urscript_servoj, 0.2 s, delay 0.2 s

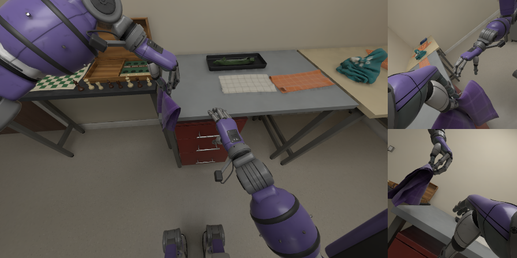R joints 8 17 -16 134 -17 -29 32, 451 -104 861, 68 20 -71, 71 7 70, 96, tips 15 -12 123, 21 106 124, 4 106 125, -12 107 122. L joints 109 34 -68 87 106 -78 -43, 523 48 993, 0 0 -100, 7 100 0, 0, tips 15 -38 125, 23 -51 126, 5 -51 126, -13 -47 122. Torso joints 392. Base. Head -5 55. Camera 171 -6 1260, 57 -5 -82, -9 -100 0
servoj([0.1334, 0.3041, -0.2805, 2.3355, -0.3046, -0.5011, 0.5604]) # right
rq_move(0) # right
set_thumb([0.015, -0.012, 0.123]) # right
set_index([0.021, 0.106, 0.124]) # right
set_middle([0.004, 0.106, 0.125]) # right
set_ring([-0.012, 0.107, 0.122]) # right
servoj([1.9022, 0.5974, -1.1877, 1.5192, 1.8433, -1.3683, -0.7540]) # left
rq_move(255) # left
set_thumb([0.015, -0.038, 0.125]) # left
set_index([0.023, -0.051, 0.126]) # left
set_middle([0.005, -0.051, 0.126]) # left
set_ring([-0.013, -0.047, 0.122]) # left
set_torso([0.392])
set_base([0.000, 0.000, 0.0000])
set_head([-0.0859, 0.9582])

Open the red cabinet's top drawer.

servoj([0.1374, 0.3183, -0.2890, 2.3349, -0.3260, -0.5051, 0.5914]) # right
set_thumb([0.019, -0.071, 0.109]) # left
set_index([0.018, -0.030, 0.115]) # left
set_middle([0.005, -0.040, 0.120]) # left
